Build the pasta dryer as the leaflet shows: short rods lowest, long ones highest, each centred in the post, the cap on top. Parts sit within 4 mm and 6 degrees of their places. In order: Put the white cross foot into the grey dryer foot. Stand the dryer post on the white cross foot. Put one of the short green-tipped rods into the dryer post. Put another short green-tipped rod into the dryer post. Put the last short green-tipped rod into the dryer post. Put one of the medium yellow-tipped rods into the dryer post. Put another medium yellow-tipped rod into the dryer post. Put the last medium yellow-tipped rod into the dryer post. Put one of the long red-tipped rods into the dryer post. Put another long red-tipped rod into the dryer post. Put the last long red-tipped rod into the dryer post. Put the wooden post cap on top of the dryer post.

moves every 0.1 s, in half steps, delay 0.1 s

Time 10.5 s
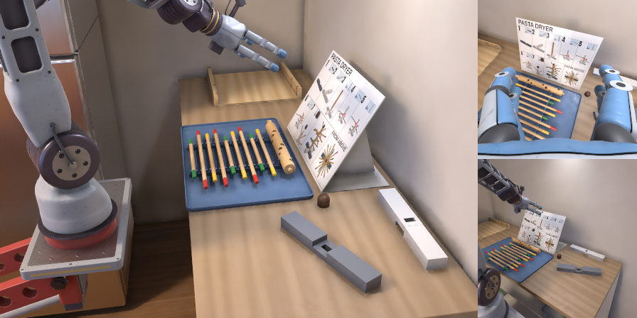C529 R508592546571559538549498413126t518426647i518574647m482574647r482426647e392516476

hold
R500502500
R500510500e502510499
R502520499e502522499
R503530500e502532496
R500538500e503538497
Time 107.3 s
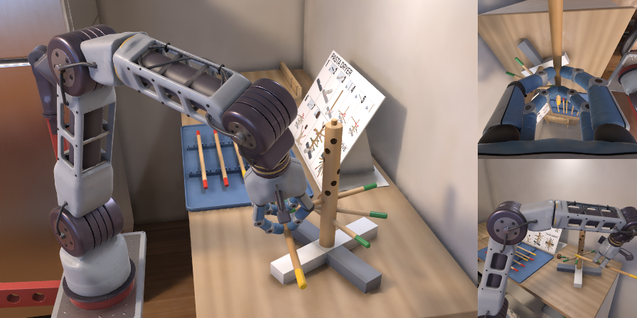C529 R512628423519591536402521499004t518491645i518511645m482506645r482496645e430567461

R525546511503556487500i501468481
R522536518501544489500i501468481
R520522527501528494500i501468481
R518510532499514498500i501468481
R512504521499504498500i501468481
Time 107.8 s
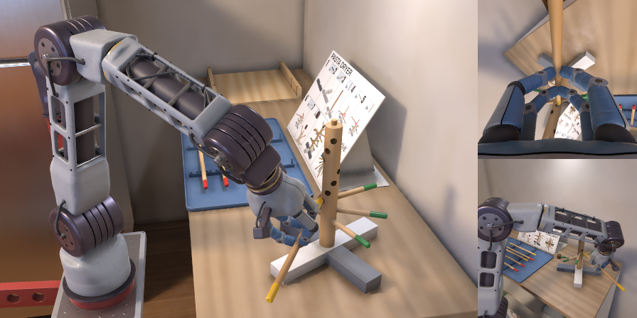C529 R519638428540588526412528539004t518491645i518511645m482506645r482496645e422564468

R505502512i501468481
Ri501468481
Ri501468481
Ri501468481
Ri501468481
Ri501468481
R501498504500504500500i501468481
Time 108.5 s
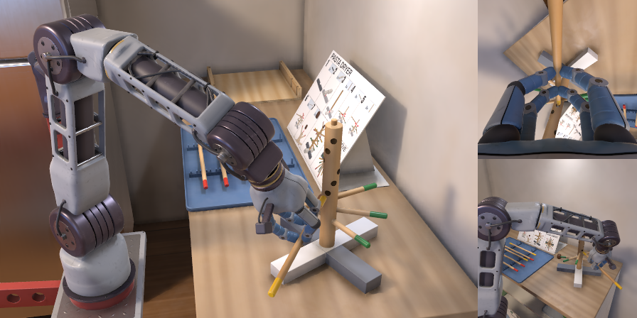C529 R520638430541588526413529539004t518491645i518511645m482506645r482496645e422564469

R502496509500506503500i501468481
R503496513500504503500i501468481
R504498515i501468481
R503500510500502500500i501468481
Ri501468481
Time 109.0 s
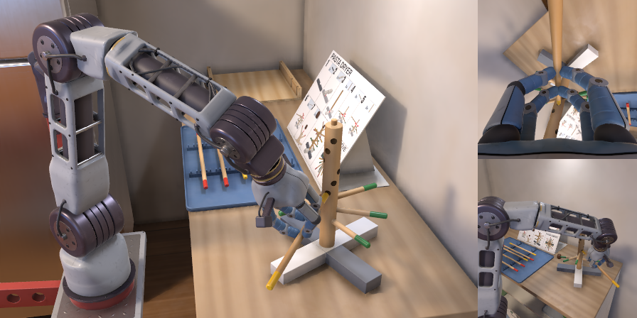C529 R521637433540588524414528542004t518491645i518511645m482506645r482496645e421564470

Ri501468481
Ri501468481
Ri501468480
R502500509i501468480
R506500516i501468480
R507500518i502468481
R508500516i502468481
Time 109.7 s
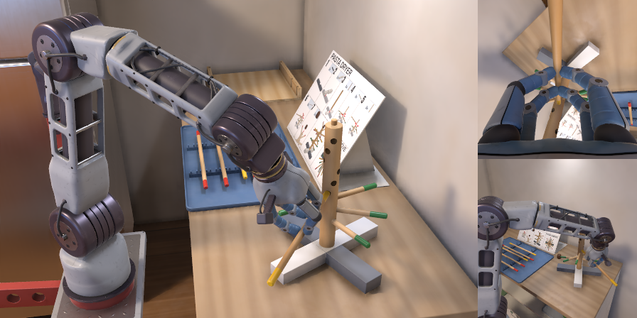C529 R522637435540588524414528542004t518491645i518511645m482506645r482496645e420563471

Ri502468480
R501500504i502468480
Ri502468480
R500500500i502468480
R501500502t500519489i502471483m500470481r500530480
R507500512t500515492i502476487m500475485r500525485
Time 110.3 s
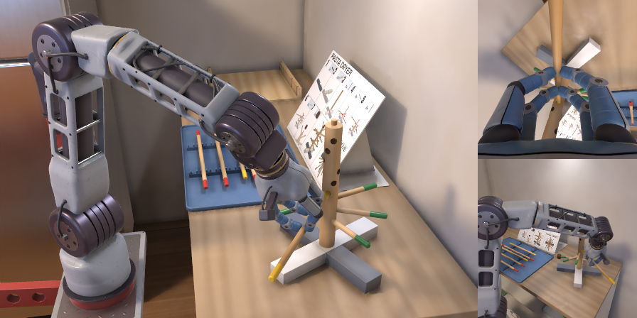C529 R523637437540588524414528542004t518491645i518511645m482506645r482496645e420563472

R515502527t500512494i502480490m500479489r500521488
R521502545t500510495i502483492m500482490r500518490
R527502558t500509496i502485494m500484492r500516492
R532502564t500508497i502487495m500485493r500515493
R533502561i502488495m500486494r500514494
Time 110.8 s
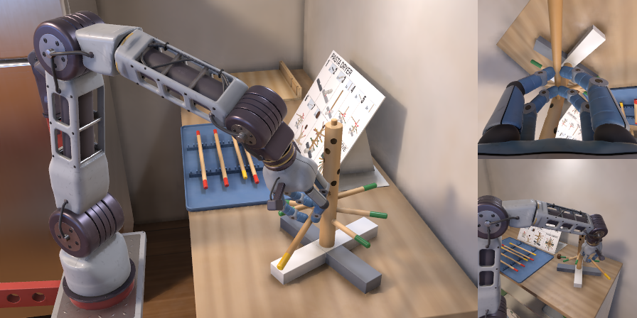C529 R527638446540588524414528542005t518490645i518511645m482506646r482496646e421563473

R525502549t500508497i502489495m500487494r500513494
R517500536i502490496
R510500518t500507497i502490496m500488494r500512494
Ri502490496
Ri502490496m500488495
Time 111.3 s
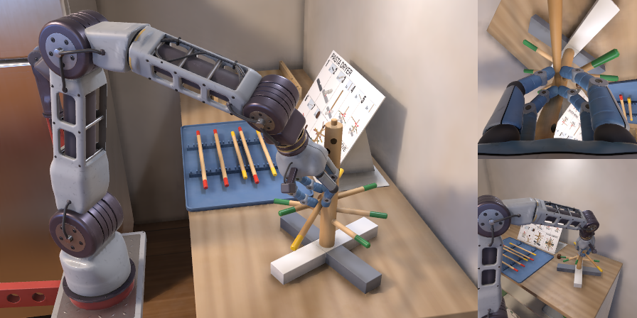C529 R533638457540588524414528542006t518489646i518511646m482506646r482495646e422563475

Ri502491496
Rt500505498i502493497m500491496r500509496
R499500498t500502499i501498499m500497499r500503499
Rt500499500i500499500m500500499r500499500
Ri500501500m500501500
R499500498t500499500r500499500
R493502488t500499500i500501500m500501500
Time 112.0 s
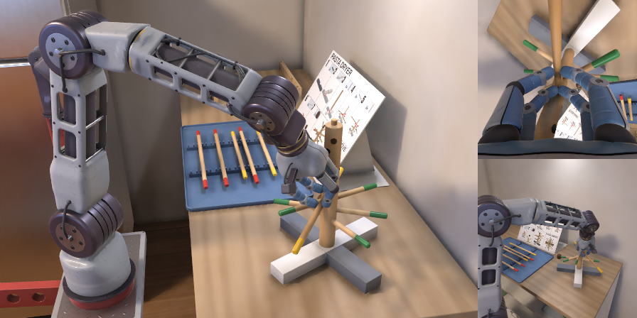C529 R533638457540588524414528542008t518488646i518512646m482508646r482494647e422563475

R487504475t500497500i500503500m500503500r500497500
R477506454t500494500i500506500m500508500r500492500
R467508439t500494500m500509500r500489500
R471508446
R481506464t500499500i500501500
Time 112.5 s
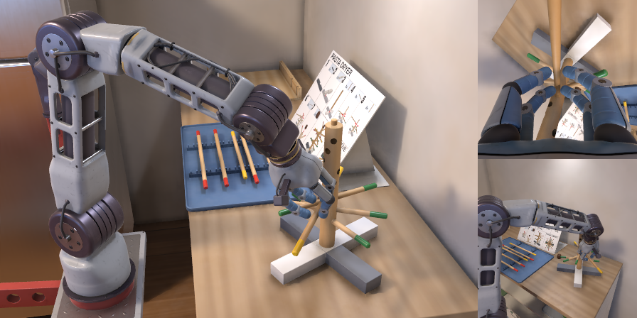C529 R528640448541588524414528543018t518483646i518517646m482514646r482488647e421563474

R490504482i500500501
hold
hold
hold
R504502499t500502501i500496500m500497500r500504500
R507502499t500504501i500494500m500495500r500505500
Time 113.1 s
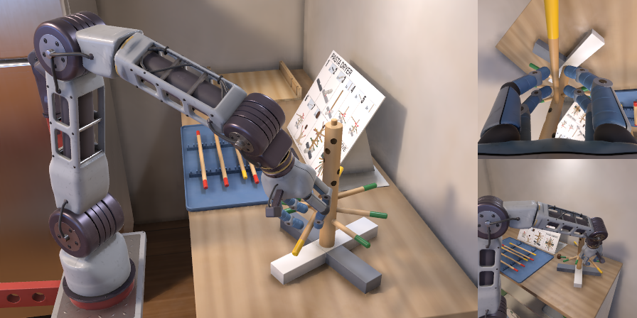C529 R526640443541588524414528542021t518482646i518518647m482518646r482482647e421563473

R506502501r500505500
R503500500t500506500i500494500m500495500r500505500
Rt500502499i500498499m500499499r500502499
R501498502t500506498i500493497m500493498r500507497
R503492513t500508496i500488494m500489495r500511495
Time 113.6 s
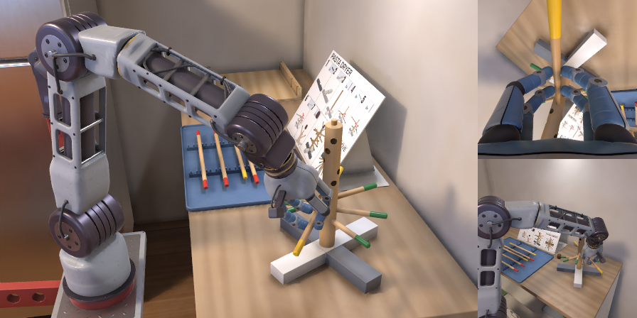C529 R527641443540588524414528542010t518487647i518512647m482512646r482489646e422563472

R509488529t500510496i500486494m500488495r500512495
R520490546
R529498557
R525502552
R519500539
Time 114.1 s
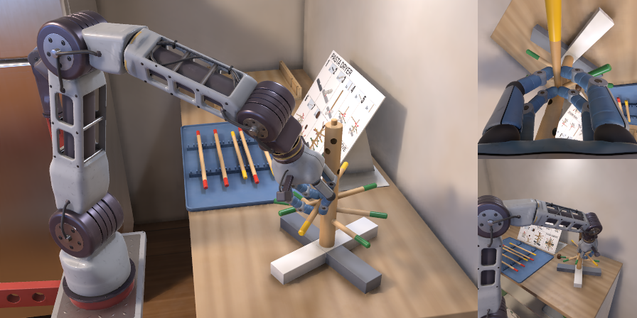C529 R531639453540588524414528542006t518489646i518511646m482506644r482494644e422563474

R509500521
R504500507500500500500
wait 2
Rt500506498i500490497m500495498r500505498
R499498498t500502499i500497499m500498499r500502499
Rt500499500i500501500m500501500r500499500
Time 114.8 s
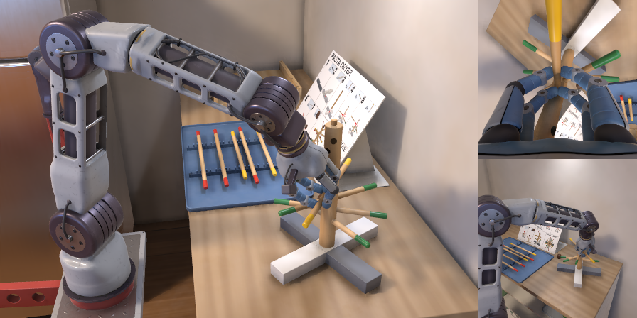C529 R533639457540588524414528543007t518488646i518511646m482506644r482494644e422563475

hold
Rt500499500m500501500r500499500
Ri500501500m500501500r500499500
Rt500497500i500503500m500503500r500497500
Rt500496500i500504500m500504500r500496500
Rt500497500m500505501r500495501
R499494498i500503500m500505501r500494501
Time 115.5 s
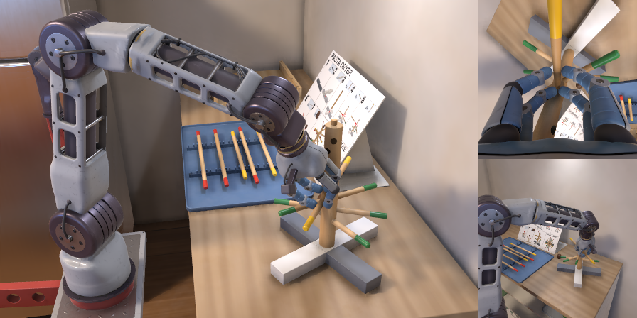C529 R533639457540588524414528543015t518484646i518515646m482510644r482491644e422563475

R496482495t500499500m500505502r500494502
R492472491500494500500m500504501
R489466486498482501500m500503501r500496501
R488466479496468501500m500502501
R488472473494452502500
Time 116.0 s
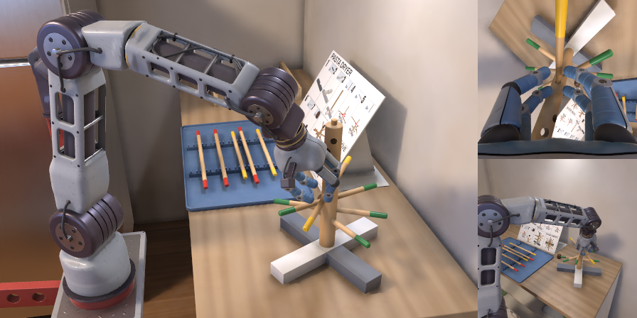C529 R531633455539589526411528537019t518482646i518518646m482516646r482484646e422563475

R489478471491438502500
R489480471488426502500m500501500
R488482473489418499500
R490484475490416498500
R488484476490416498500
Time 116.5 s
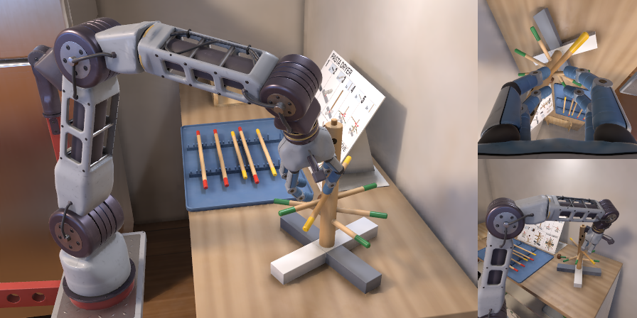C529 R528627448519592535407528478020t518482647i518518646m482518647r482482646e432566468

R488484482489416496500
R487484490491416495500
R486484496492416494500
R487482500494416492500
R485480507495416491500
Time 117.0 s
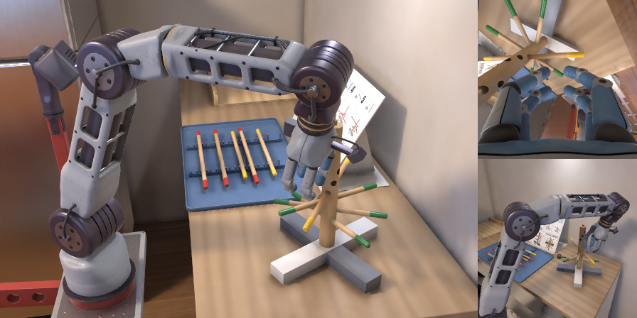C529 R523622444495595532452526416020t518482647i518518646m482518647r482482646e442570464

R483480514495416491500
R483478520497416490500
R483478527498416491500
R483478530499416493500
R486480533499416493500
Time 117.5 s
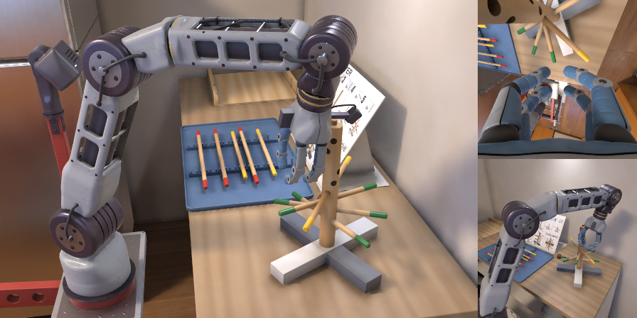C529 R518616447483597519528523407020t518482647i518518646m482518647r482482646e442569468

R485482536501416494500
R485484538501416494500
R487486537501416494500
R488486539500416497500
R491492539500416497500
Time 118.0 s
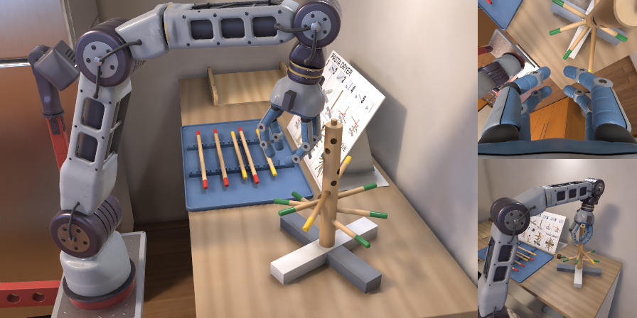C529 R514612457479598503587520455020t518482647i518518646m482518647r482482646e437567475

R492494538499416496500
R492496535497416497500
R495498535497416497500
R497500534497416497500
R498500533496416495500
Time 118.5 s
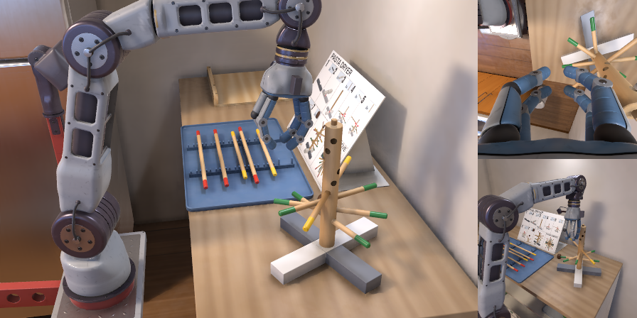C529 R512610466486598487594517530020t518482647i518518646m482518647r482482646e429564480

R500502531495416494500
R500504531493416495500
R501506530494416492500
R503506529495416491500
R503504529495416491500
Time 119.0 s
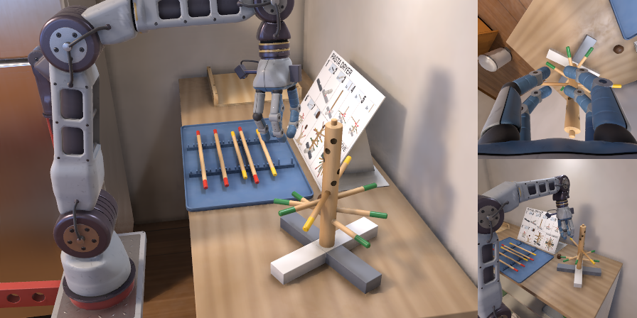C529 R513611474505597478545518588020t518482647i518518646m482518647r482482646e417562483

R505506527494416489500
R505508527495416488500
R506508526499418486500
R508508525500418484500
R508508522500420484500
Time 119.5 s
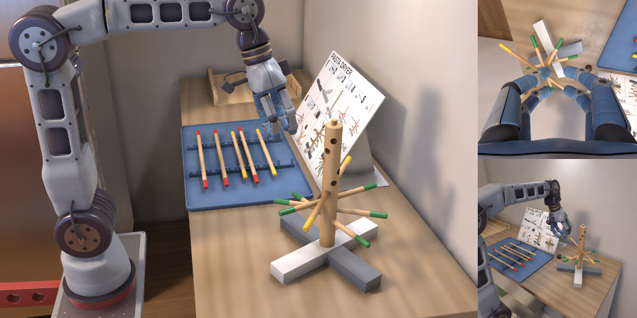C529 R515613482530595488472521594020t518482647i518518646m482518647r482482646e403562482

R509508521501422486500
R510506518504430486500
R509506514505442488500
R506506511504454492500
R505504509503466495500
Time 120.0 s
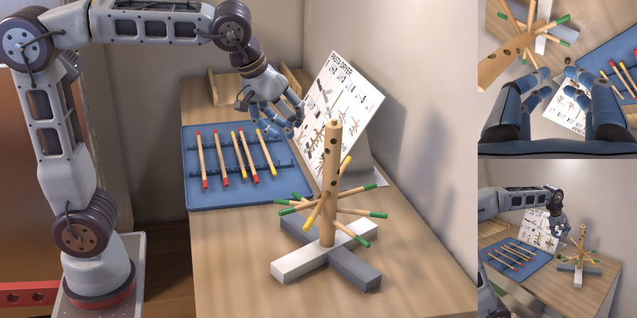C529 R518615488541590515422526557020t518482647i518518646m482518647r482482646e398562482

R505502506502478496500
hold
hold
hold
R498504501
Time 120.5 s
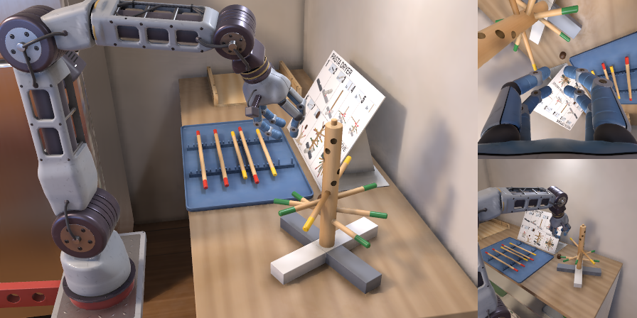C529 R519616490541588523414528543020t518482647i518518646m482518647r482482646e400562482

R497514500e497514500
R499528498e499530498
R500544500e500540500
R500552500e499542498
R498550501e499542498
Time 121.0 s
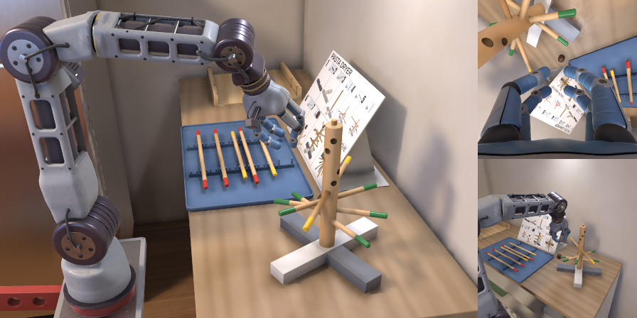C529 R518624490541588523414528543020t518482647i518518646m482518647r482482646e400567482

R497542500e499542498
R500540500e499542498
R500540500e500542497
R500540500e500542497
R500540500e500542497
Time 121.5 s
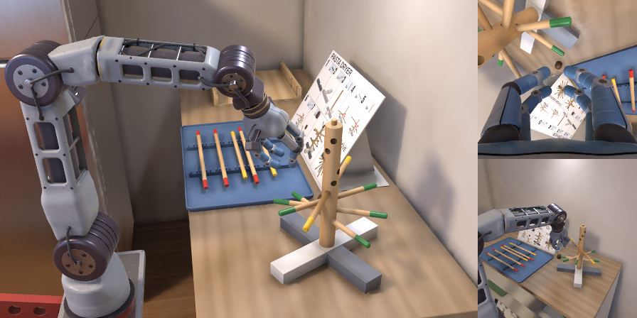C529 R518635490541588523414528543020t518482647i518518646m482518647r482482646e399578482

R501534502e502542499
R503518500e503530497
hold
hold
hold
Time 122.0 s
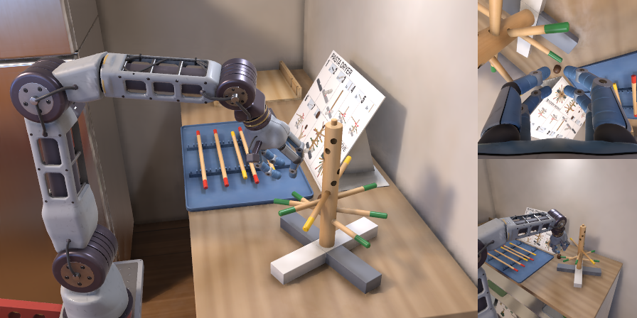C529 R519641490540588523414528543020t518482647i518518646m482518647r482482646e400587481

hold
R500500503
R498502510501504502500t500503500i500497500m500497500r500503500
R495502519504512505500t500505498i500494498m500493498r500506498
R492502538508522506500t500501500i500499500m500499500r500500501
R490504557510530510500t500501500i500499500m500499500r500501500
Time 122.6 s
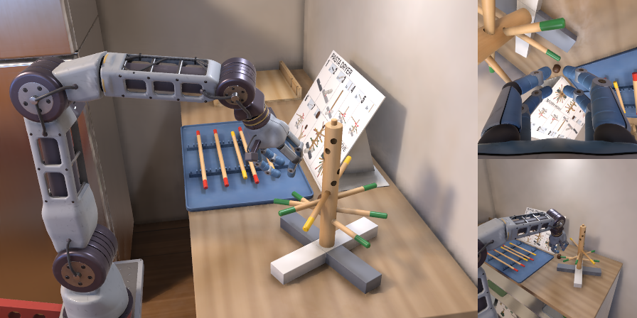C529 R518641492540589523416526547015t518484646i518515646m482516646r482484646e399587481

R487506575514542514500t500506498i500491497m500491497r500509497
R483508589517550514500t500500501i500500501m500500501r500500501
R480510595519552513500t500502499i500496499m500496499r500505499
R481510596521554513500t500496502i500505502m500505502r500496502
R481510596521556513500r500497501
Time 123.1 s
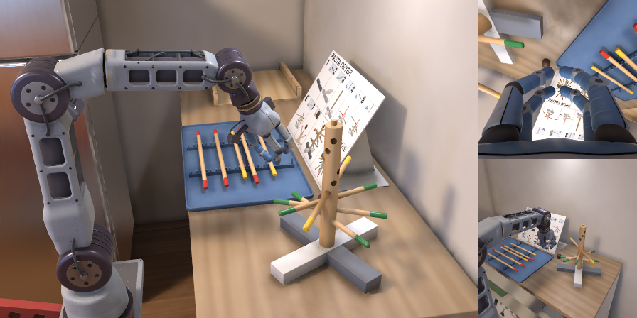C529 R514643512539590519439510578009t518487646i518511645m482512646r482488646e398587481

R481512596520556512500
R481512596520556509500
R481514596520556509500
R481516596520556512500
R481520596519558513500
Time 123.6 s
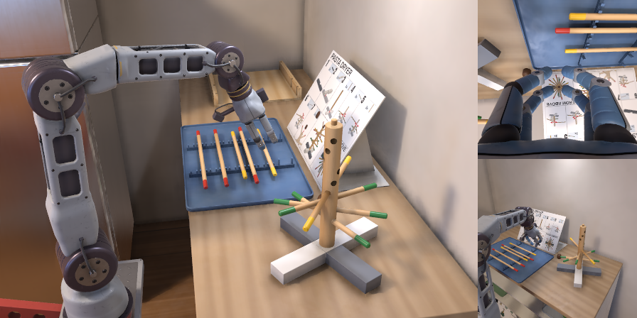C529 R510646538539591515487490599014t518485647i518515646m482515647r482485647e403587483

R479522597516560510500
R478522599513562510500
R478524599510564510500
R477528597508568509500
R469528598504572507500
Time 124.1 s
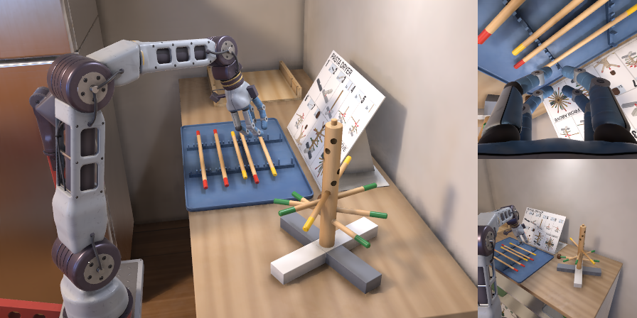C529 R504652564536593505543478588014t518485647i518515646m482515647r482485647e414589496

R465528599498574504500
R460528596490574500500
R457528590486572499500
R460526574483564498500
R467522554483552501500
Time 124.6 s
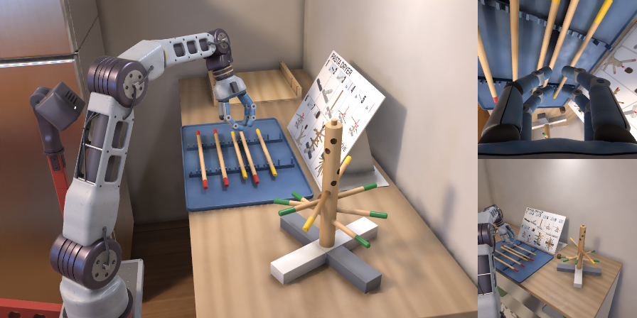C529 R494659589529593478589482542014t518485647i518515646m482515647r482485647e426599524

R476522528488536502500
R487522506491524502500
R495518491496512501500
R502518483
R501508486500500500500
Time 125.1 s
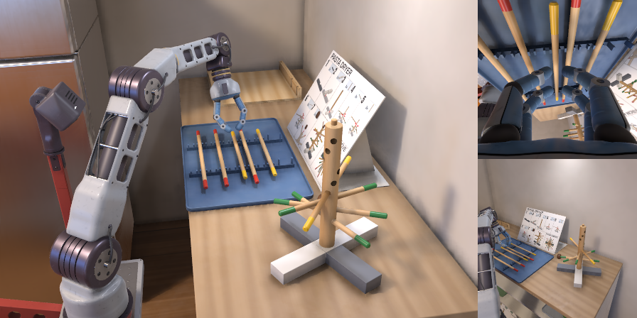C529 R488664596519590460598486514014t518485647i518515646m482515647r482485647e431609538

R501504494
hold
hold
R504504486
R507508471498500501500
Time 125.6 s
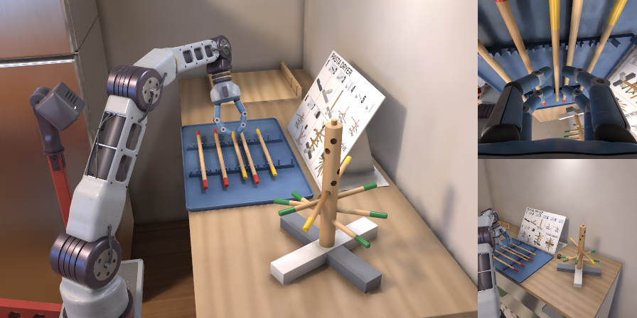C529 R489666594519590460598486514014t518485647i518515646m482515647r482485647e431608537

R512516449498502504500
R515522436
R514528439500500503500
R512530451
R507532471498500501500
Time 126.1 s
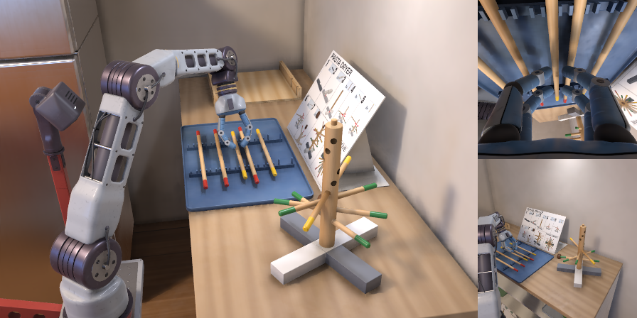C529 R492672579516590459598488513014t518485647i518515646m482515647r482485647e430603528

R504530486
R501518494
R502508499i500504502
Ri500506503
Rt501501499i500507503
Ri500506503m500498500r500502500
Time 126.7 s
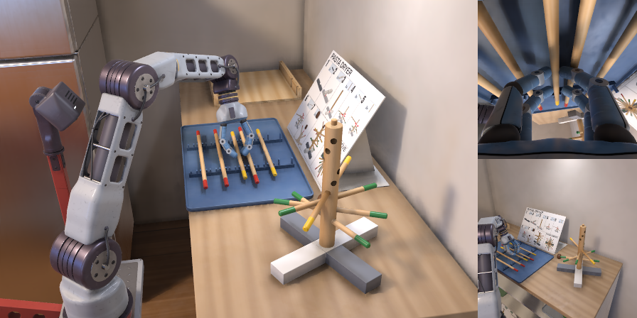C529 R492676576516590459598488513010t518484647i518510645m482515647r482485647e430602526

R502510499i500505502m500495500r500505500
R502512499
Rt499500500i500505502m500495500r500505500
Rm500495500r500505500
Rm500495500r500505500
Rm500495500r500505500
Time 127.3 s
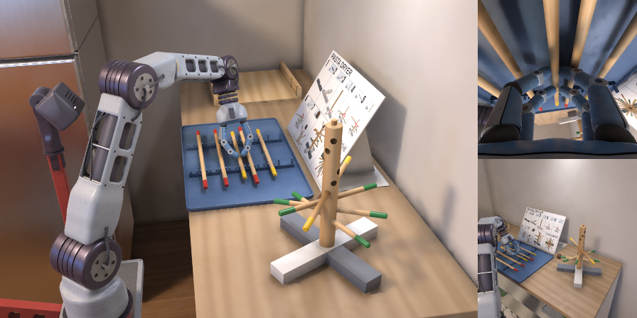C529 R492676576517590459598488513010t518484647i518509644m482509647r482491647e430602526

Rt500509497i500492497m500488494r500513494
Rt501519491i500479489m500476485r500526484
Rt501525487i500469482m500468477r500535475
Ri500470482m500471479
R503504500t500522488
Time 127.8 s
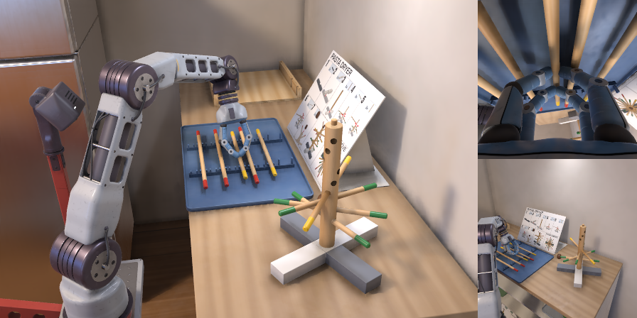C529 R492676576516590459598488513006t519487645i518509644m482503644r482493646e430602526

R503474500r500534477
R503446500
R500454500t500519490i500473485m500475483r500530480
R498484501t500513494i500482491m500483490r500522487
Rt500509496i500486495m500488494r500517491
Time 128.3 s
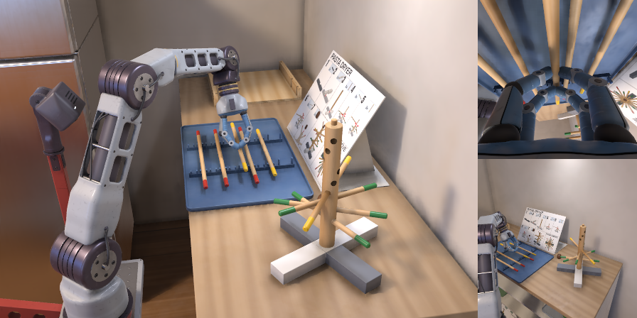C529 R493669576516590459598489513005t519487645i518508644m482502644r482493646e430601525

Ri500488495m500489494r500516492
R500498500t500509496
R500488500i501488495
R503478497502500499500
R512470483503496495500
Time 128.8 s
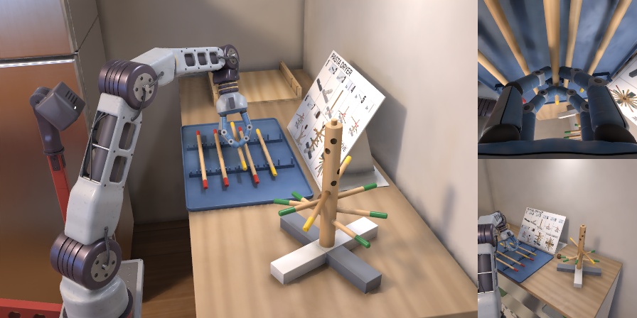C529 R492667576516590459598489513007t519486646i518509644m482504644r482493646e430601525

R522464464505490491500
R534460441509486485500
R546458423512484480500
R549456412511484478500t500511496i501486494m500486493r500517491
R551454408508486478500t500513494i501482491m500482490r500521488
